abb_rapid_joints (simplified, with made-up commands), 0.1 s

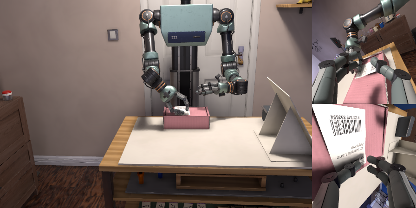R joints 27 -5 72 39 -89 -81, 586 -39 103, 12 69 -71, 3 72 70, 12, tips 0 -15 145, 12 14 146, -12 14 146. L joints 1 6 88 95 -76 -37, 478 48 169, 24 -97 -1, -77 -19 -60, 26, tips 0 22 145, 12 -21 147, -12 -20 146. Torso joints 772. Base. Camera 1951 -109 592, -95 -5 -32, -4 100 -3
T_ROB_R: MoveAbsJ [27.0,-4.7,71.9,39.3,-88.6,-81.1], v10, fine, tool0;
T_ROB_R: g_MoveTo 11.5;
T_ROB_R: Set_thumb [0.0,-14.7,145.1];
T_ROB_R: Set_index [11.5,14.3,146.4];
T_ROB_R: Set_middle [-11.5,13.6,146.4];
T_ROB_L: MoveAbsJ [1.2,5.9,88.4,95.5,-76.3,-37.4], v10, fine, tool0;
T_ROB_L: g_MoveTo 25.8;
T_ROB_L: Set_thumb [0.0,22.4,145.5];
T_ROB_L: Set_index [11.5,-20.6,146.6];
T_ROB_L: Set_middle [-11.5,-20.5,146.3];
Set_torso [772.0];
Set_base [0.0,0.0,0.0];

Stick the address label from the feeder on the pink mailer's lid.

T_ROB_R: MoveAbsJ [27.0,-4.6,70.9,39.2,-88.0,-81.5], v60, fine, tool0;
T_ROB_R: g_MoveTo 27.9;
T_ROB_R: Set_thumb [0.0,-31.1,149.1];
T_ROB_R: Set_index [11.5,15.1,146.4];
T_ROB_R: Set_middle [-11.5,13.5,146.4];
T_ROB_L: MoveAbsJ [1.4,5.8,88.4,95.3,-76.3,-37.2], v10, fine, tool0;
T_ROB_L: Set_thumb [0.0,22.5,145.4];
T_ROB_L: Set_index [11.5,-20.5,146.7];
T_ROB_L: Set_middle [-11.5,-20.3,146.2];
Set_base [0.1,0.1,0.0];
